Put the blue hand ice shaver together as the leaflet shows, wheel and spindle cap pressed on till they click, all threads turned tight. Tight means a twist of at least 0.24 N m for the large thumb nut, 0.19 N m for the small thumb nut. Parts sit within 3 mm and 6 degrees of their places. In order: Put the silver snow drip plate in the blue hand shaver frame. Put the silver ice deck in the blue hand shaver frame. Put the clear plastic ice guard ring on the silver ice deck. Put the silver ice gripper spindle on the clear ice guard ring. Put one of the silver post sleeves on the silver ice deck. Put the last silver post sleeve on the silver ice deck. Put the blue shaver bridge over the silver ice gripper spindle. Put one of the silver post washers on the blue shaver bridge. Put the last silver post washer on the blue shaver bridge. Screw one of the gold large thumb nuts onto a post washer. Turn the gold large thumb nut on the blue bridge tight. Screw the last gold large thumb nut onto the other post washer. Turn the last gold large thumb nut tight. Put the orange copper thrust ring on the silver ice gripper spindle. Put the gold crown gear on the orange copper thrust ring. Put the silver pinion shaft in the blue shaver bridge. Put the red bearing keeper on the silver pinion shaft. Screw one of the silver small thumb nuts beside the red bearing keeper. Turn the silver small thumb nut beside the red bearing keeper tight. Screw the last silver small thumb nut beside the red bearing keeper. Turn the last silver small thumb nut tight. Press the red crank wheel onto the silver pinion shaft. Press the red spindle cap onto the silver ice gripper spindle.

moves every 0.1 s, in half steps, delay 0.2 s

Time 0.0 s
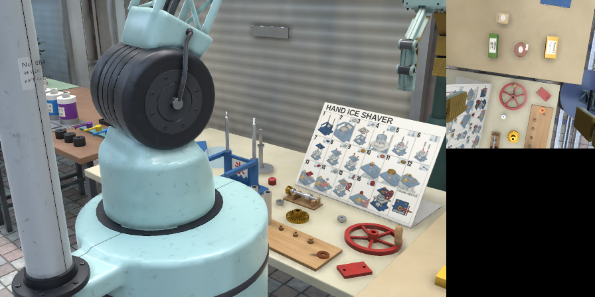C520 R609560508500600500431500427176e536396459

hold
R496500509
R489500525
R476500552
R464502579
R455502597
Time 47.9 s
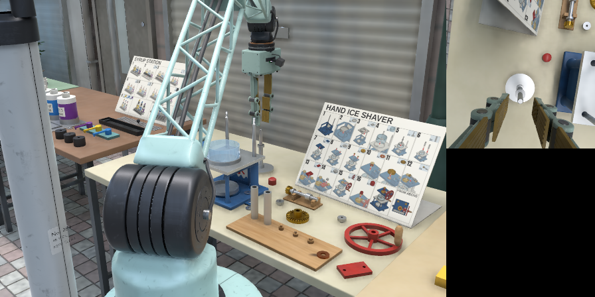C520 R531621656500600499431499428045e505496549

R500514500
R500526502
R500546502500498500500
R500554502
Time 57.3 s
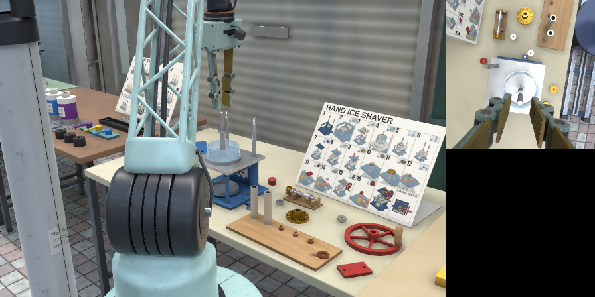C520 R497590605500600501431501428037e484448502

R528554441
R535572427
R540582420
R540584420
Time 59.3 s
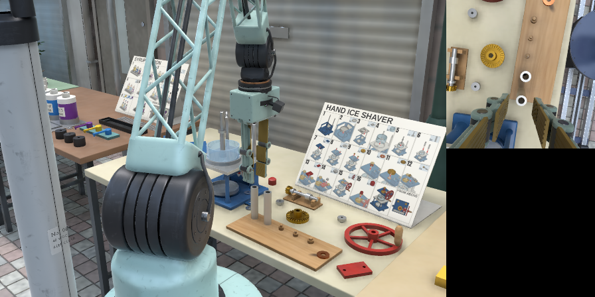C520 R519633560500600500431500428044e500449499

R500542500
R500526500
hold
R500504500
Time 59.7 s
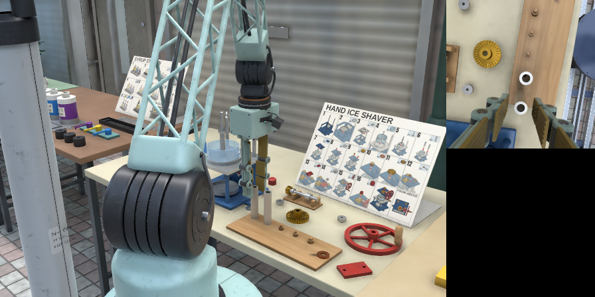C520 R519644560500600500431500428044e502455508

hold
R500500500500500500460
R500498500500500500460
R500500500500500500460
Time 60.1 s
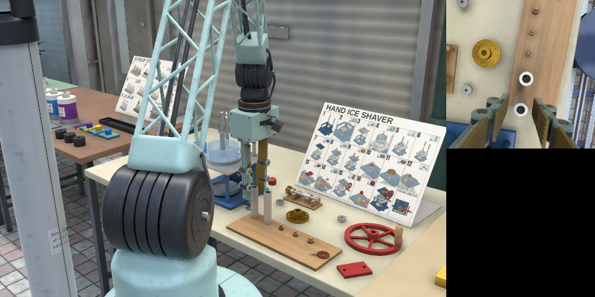C520 R519646560500600500431500428044e503456509

R500500500500500500466
hold
hold
hold
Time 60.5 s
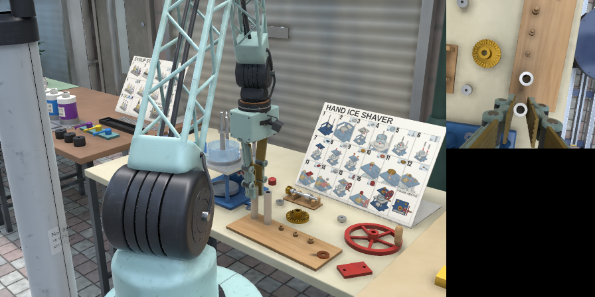C520 R519646560500600500431500428021e503456509

hold
R500488500
R500474500
R500454500
R500442502
R497434513
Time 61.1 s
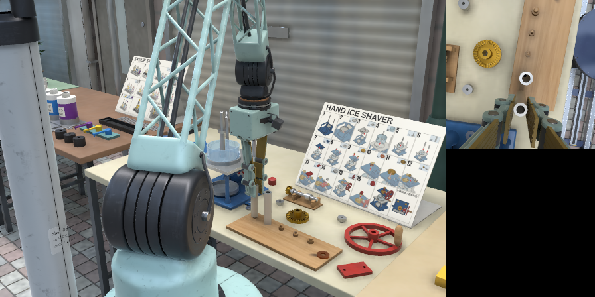C520 R519643560500600500431500428021e502454507

R493434532
R485430556
R481424574
R477420585
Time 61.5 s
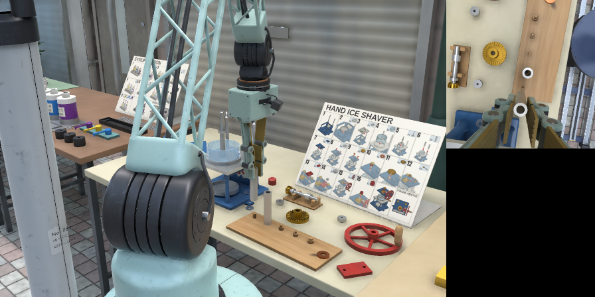C520 R518630563500600501431501428021e498448498

R478422589
R478422591
R478422591
R477422591
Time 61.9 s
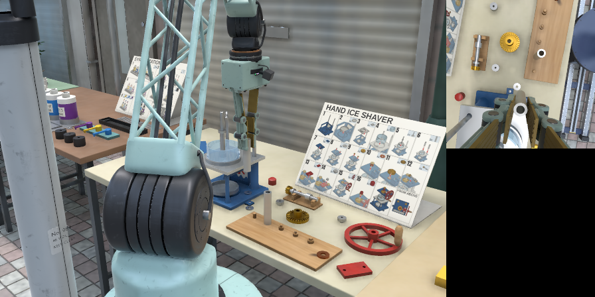C520 R514613579500600499431500428021e493447497

R477426591
R477430595
R476432597
R474438600
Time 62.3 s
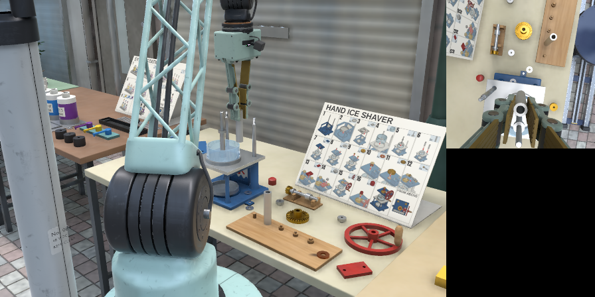C520 R509596598500600499431500428021e489448501

R475442595
R478454587
R481464574
R486486558
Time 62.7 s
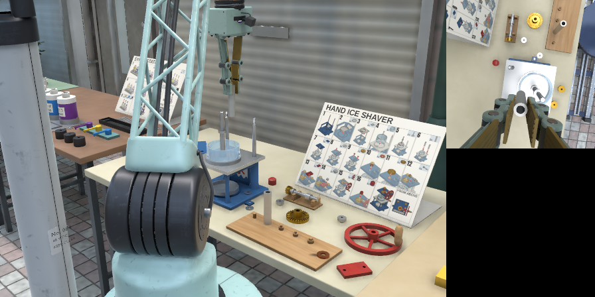C520 R504582618500600499431499428021e487454510

R489506543
R493520526
R496518511
R500512500
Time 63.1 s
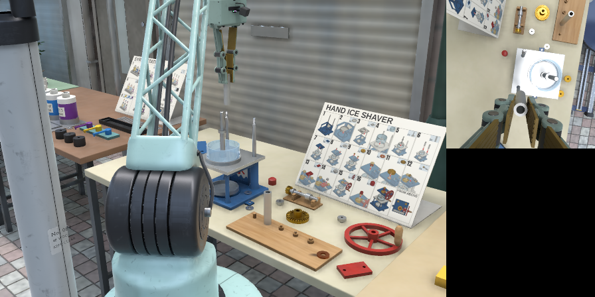C520 R501578631500600499431499428021e486461519

hold
R500500500
hold
hold
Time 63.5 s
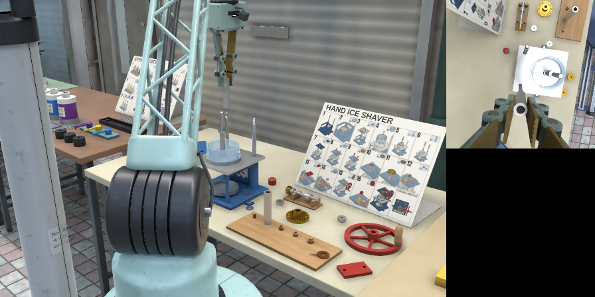C520 R500580632500600500431500428021e486461519

hold
R500500500
R500502500
R500504500
R500506500
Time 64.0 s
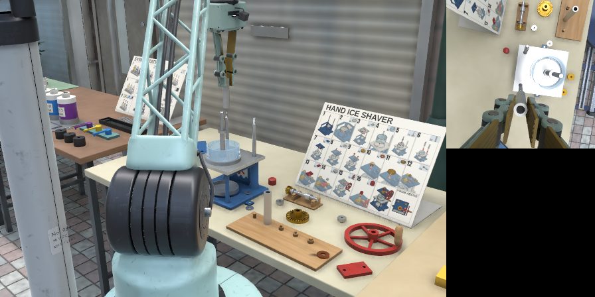C520 R500581632500600500431500428021e486461520

R500508500
R500508500
R500510500
R500510498
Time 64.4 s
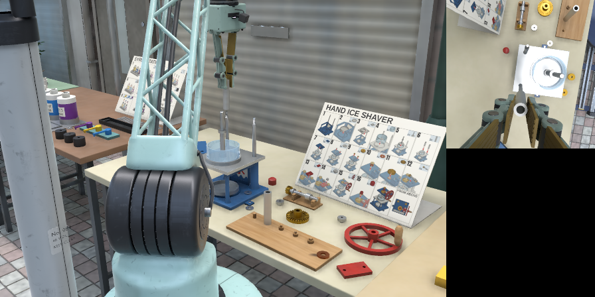C520 R500582632500600500431500428021e486462520

R500510498
R500510500
R500510502
R500510500
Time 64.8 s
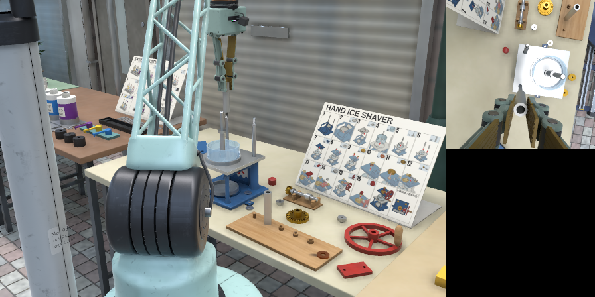C520 R500584632500600500431500428021e486462520

R500508500
R500508500
R500510500
R500510500
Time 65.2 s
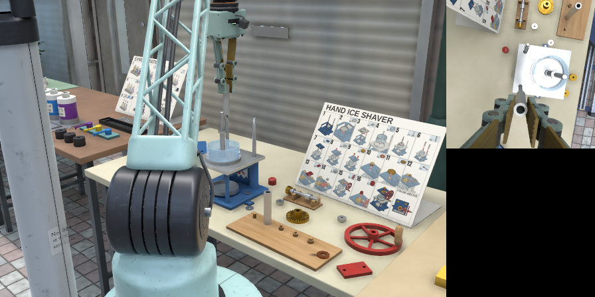C520 R500587632500600500431500428021e486462521

R500510500
R500510500
R500510500
R500512500
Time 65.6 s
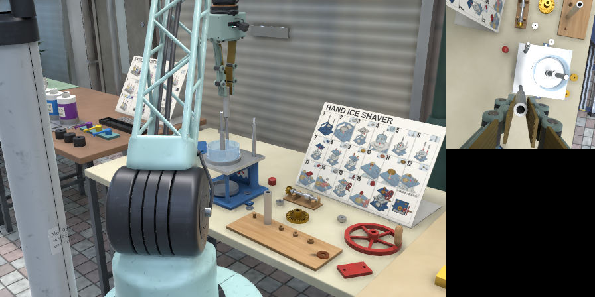C520 R500589632500600500431500428021e486463522

hold
R500504500
hold
hold
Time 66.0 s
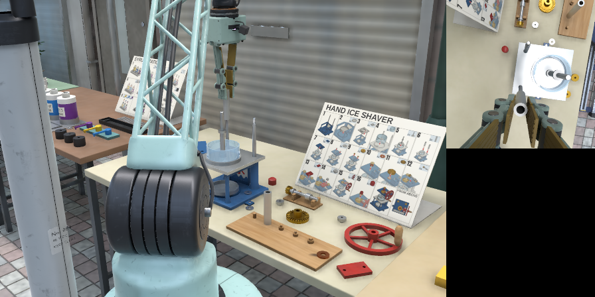C520 R500591632500600500431500428021e486464522

R500516500
R500534500
R500556500
R500564500
R500568500
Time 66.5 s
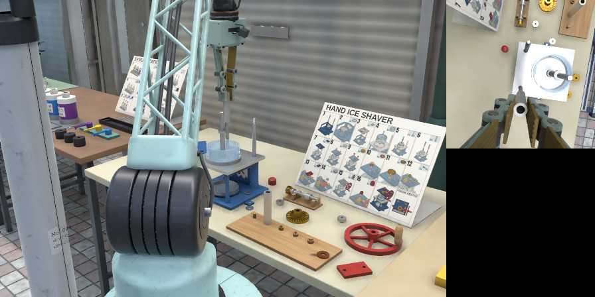C520 R500594632500600500431500428021e487465524

R500566500
R500560498
R500552498
R500536500
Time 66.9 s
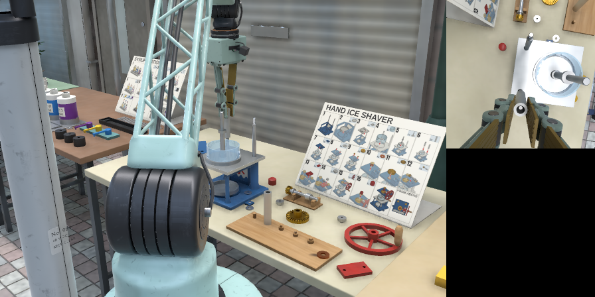C520 R500608632500600500431499428021e487469528

R500522500
R500508500
hold
R500502500
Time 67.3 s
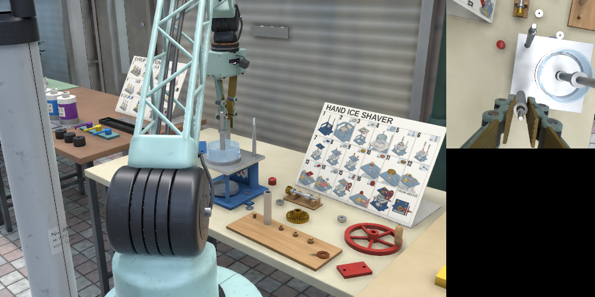C520 R500617632500600500431500428021e488472531

hold
R500502500500500500519
hold
hold
hold
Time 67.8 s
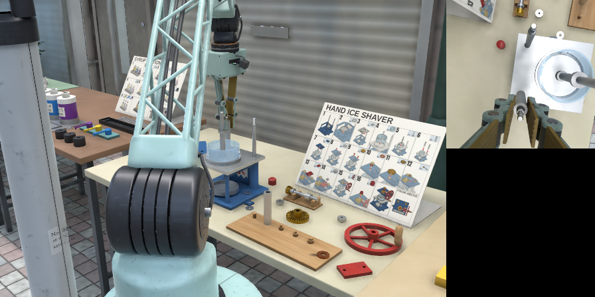C520 R500617632500600500431500428023e488472531

R500500500
hold
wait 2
R500482500
R500460500500500500504
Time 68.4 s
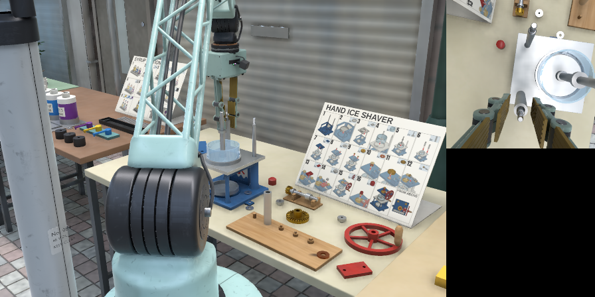C520 R500617632500600500431500428040e488472531

R502434498
R503422495
R505420485
R509428474
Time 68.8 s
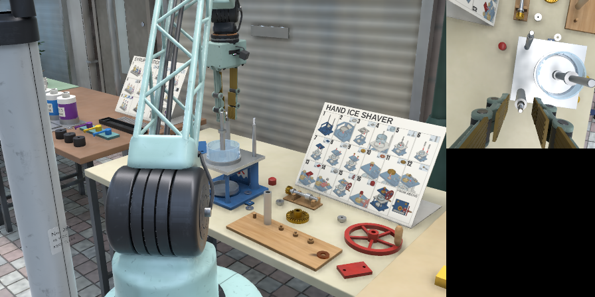C520 R501608632500600500431500428044e487469528

R514440460
R516448450
R518462443
R520478440
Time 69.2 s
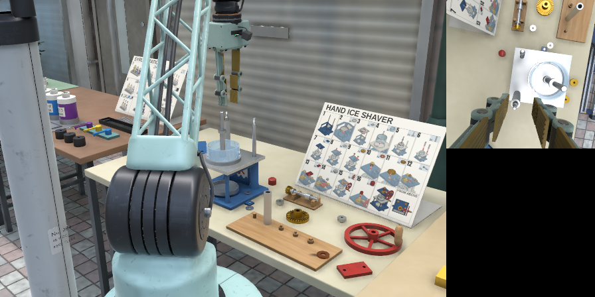C520 R503593625500600501431501428044e487461519

R521496436
R523510434
R526532429
R528550420
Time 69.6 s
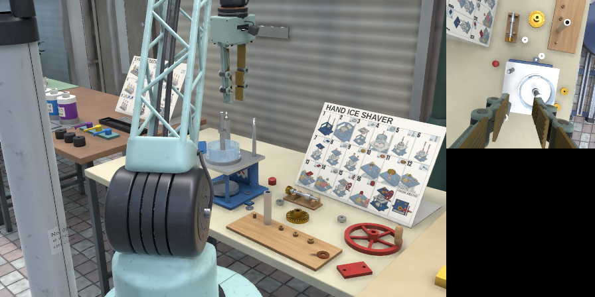C520 R507589612500600501431501428044e489453508

R530562412
R530566403
R534570401
R534570399
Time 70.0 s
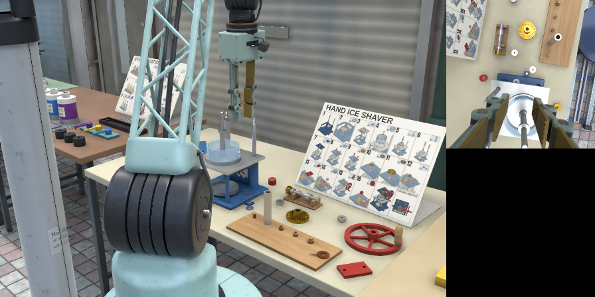C520 R513600594499600501431500428044e491448500

R534570401
R532572401
R531568405
R530562410
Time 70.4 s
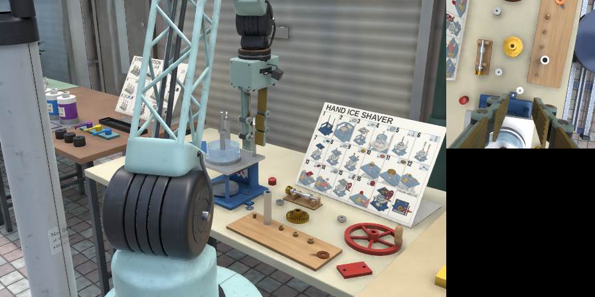C520 R521616573499600501431500428044e496446495

R525552425
R518542441
R512528461
R507518476
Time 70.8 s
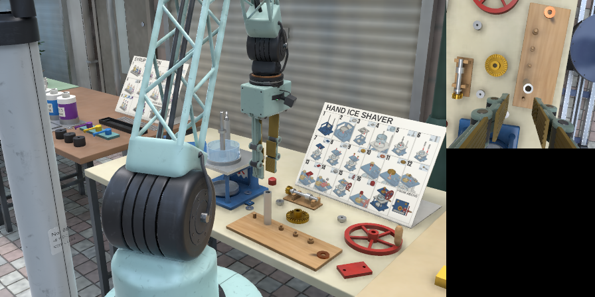C520 R526629556499600501431500428044e502446493

hold
R502502498
hold
hold
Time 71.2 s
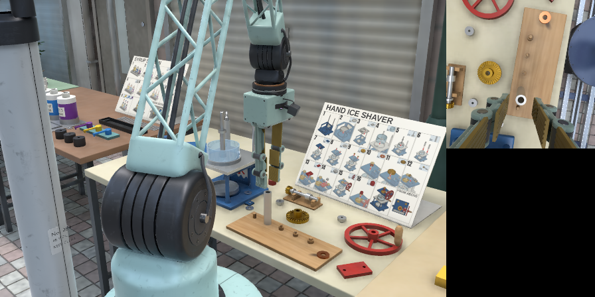C520 R528632551499600501431500428044e505447493

R498518500
R498540500
R500556502
R500556500
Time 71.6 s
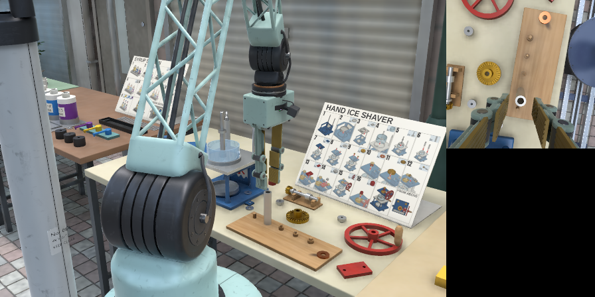C520 R528634551500600500431500428044e505447495

R500542500
R500526498
R500510498
hold
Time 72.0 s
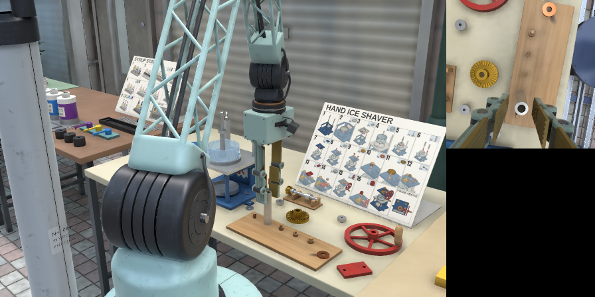C520 R528645551500600499431499428044e508454503

hold
R500498500500500500460
R500500500500500500460
R500500500500500500460
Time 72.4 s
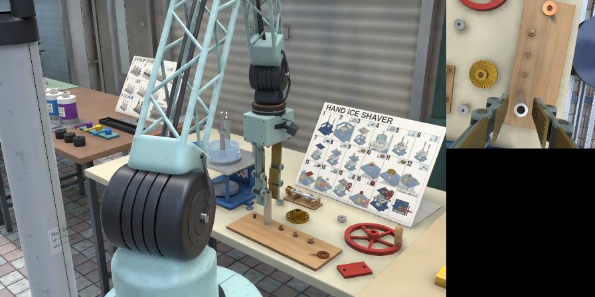C520 R528646551500600500431500428044e509454504

R500500500500500500462
hold
hold
hold
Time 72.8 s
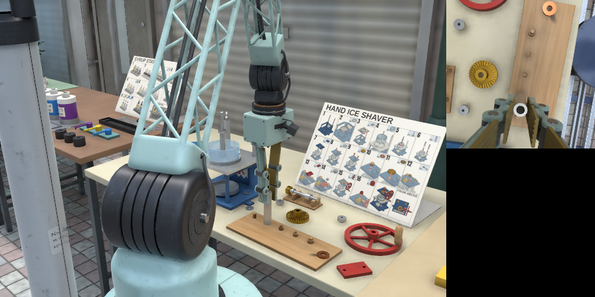C520 R528646551500600500431500428021e509454504

hold
R500488500
R500474500
R500452500
R499438504
R497428517
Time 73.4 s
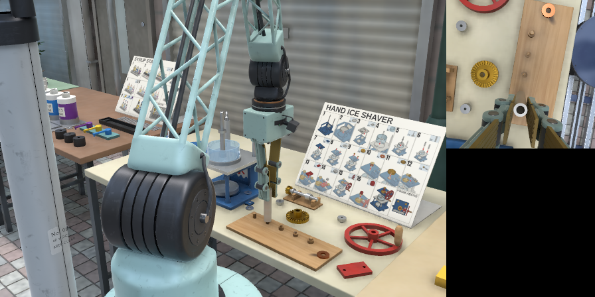C520 R528642551500600500431500428021e508453502

R497428535
R494426559
R494422577
R492418588
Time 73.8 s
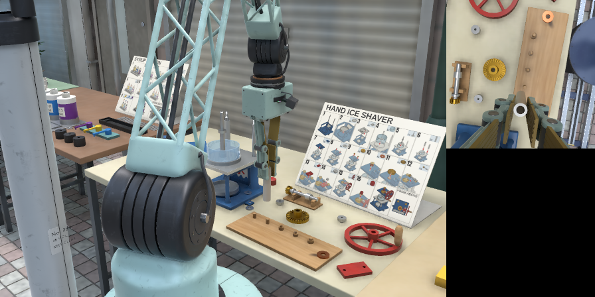C520 R527627556500600500431500428021e503446493

R493416590
R493418590
R493418590
R493418590
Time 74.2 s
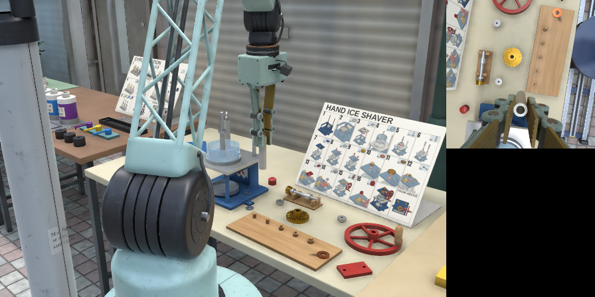C520 R525609574500600499431499428021e498445492

R493418590
R493420590
R492424586
R494436575
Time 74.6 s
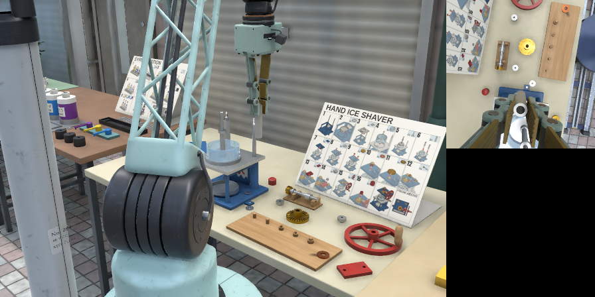C520 R524591592500600499431499428021e496446495

R495450564
R496474550
R496496538
R499514523
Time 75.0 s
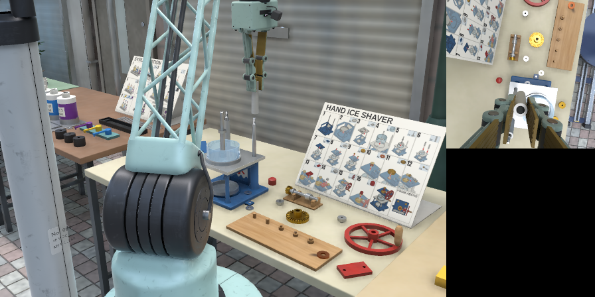C520 R522578607500600499431499428021e495449501

R500518508
R500514500
R500504500
hold
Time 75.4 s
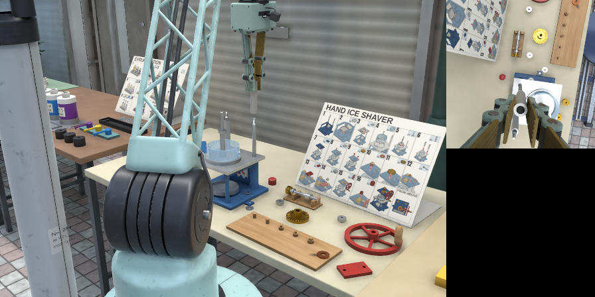C520 R522580611500600499431499428021e495452505

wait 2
R500502500
R500504500
R500506500
R500506500
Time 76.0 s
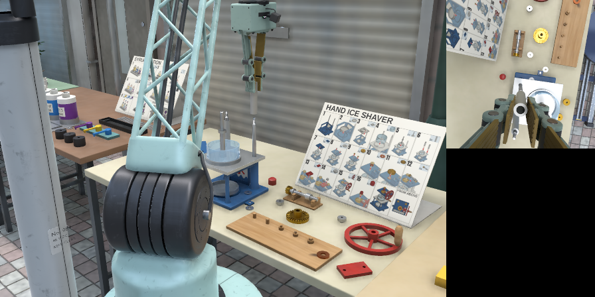C520 R522581611500600500431500428021e495452505

R500508500
R500510500
R500510500
R500510500
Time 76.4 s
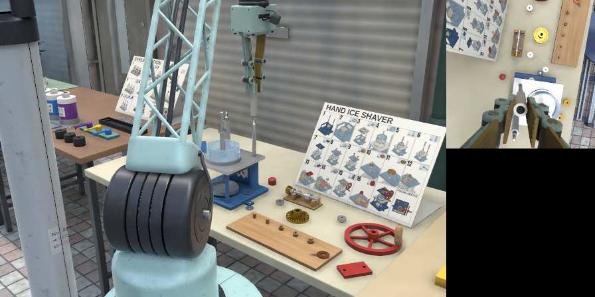C520 R522582611500600500431500428021e495452505

R500510500
R500510500
R500508498
R500508498
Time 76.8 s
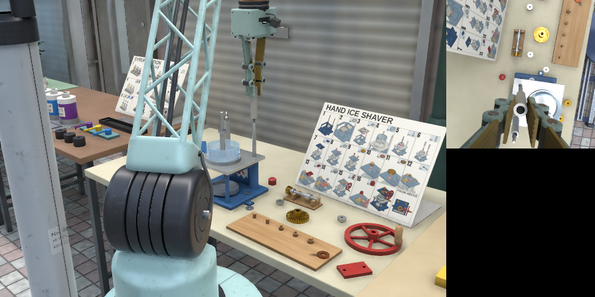C520 R522584611500600500431500428021e496453506

R500510500
R500510502
R500510500
R500510500
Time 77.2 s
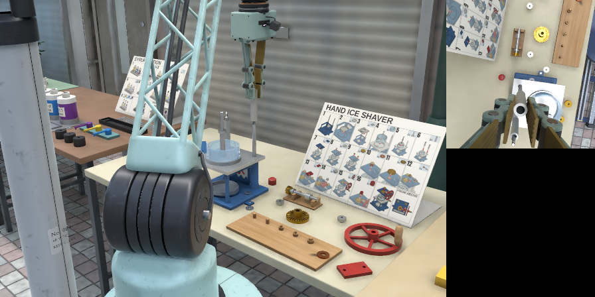C520 R522586611500600500431500428021e496453507

R500510500
R500510500
R500510500
R500510500
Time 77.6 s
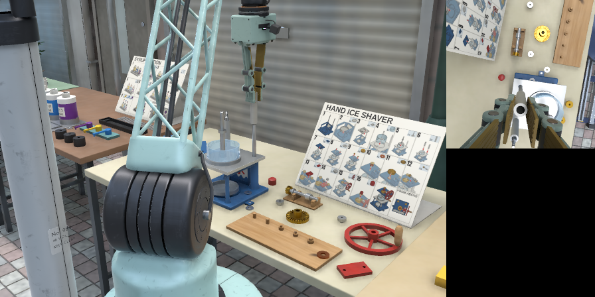C520 R522589611500600500431500428021e496454508

hold
hold
hold
R500518500
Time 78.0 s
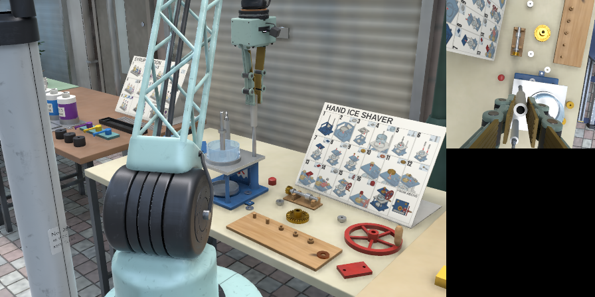C520 R522591611500600500431500428021e496454508

R500536500
R500556500
R500562500
R500568500
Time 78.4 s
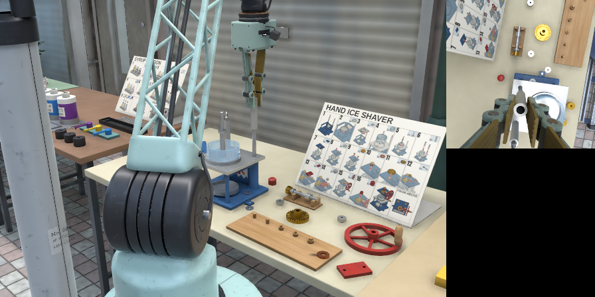C520 R522594611500600500431500428021e496455510

R500568500
R500560500
R500550498
R500536500
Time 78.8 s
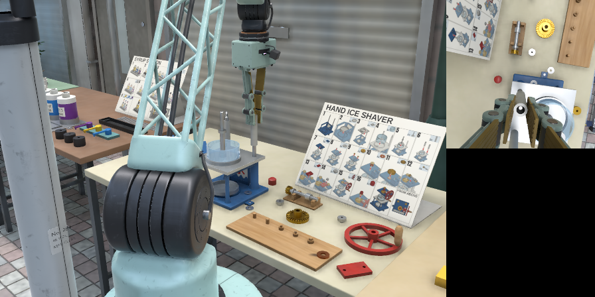C520 R522609611500600499431499428021e498460516

R500522500
R500508500
hold
hold
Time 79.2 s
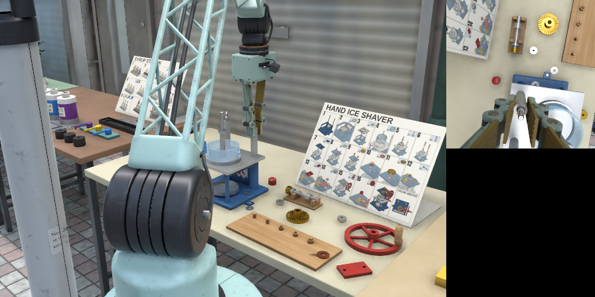C520 R522617611500600500431500428021e499463519

R500502500500500500519
hold
hold
hold
hold
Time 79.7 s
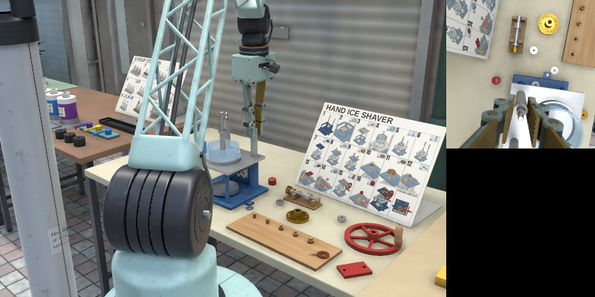C520 R522617611500600500431500428029e499463519

hold
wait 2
R500486500
R500466500
R500438498
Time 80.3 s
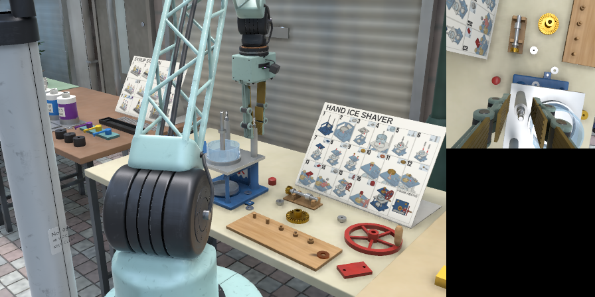C520 R522617611500600500431500428040e499463519

R500422500
R500424500
R500438502
R500460502
